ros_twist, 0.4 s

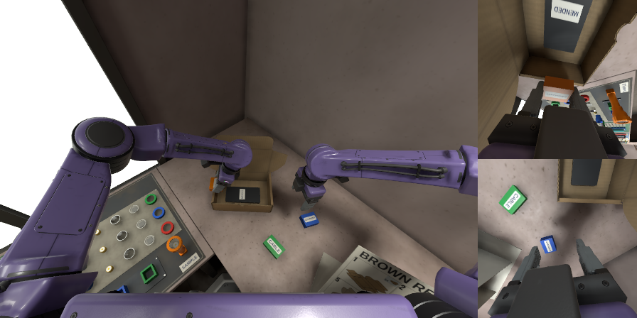R 407 -217 160, 1 1 -100, 99 17 1, 73. L 486 85 116, 1 41 -91, -100 4 1, 51. Base. Head 0 52. Camera 125 0 735, 62 0 -79, 0 -100 0

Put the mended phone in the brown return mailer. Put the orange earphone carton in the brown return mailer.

right_twist: {linear: {x: -0.041, y: -0.095, z: -0.127}, angular: {x: 0.00, y: 0.01, z: 0.15}}
right_gripper: {position: 0.067}
left_twist: {linear: {x: 0.003, y: -0.071, z: -0.009}, angular: {x: 0.02, y: 0.00, z: 0.00}}
left_gripper: {position: 0.048}
cmd_vel: {linear: {x: 0.000, y: 0.000}, angular: {z: 0.000}}
head: {pan: 0.00, tilt: 0.00}
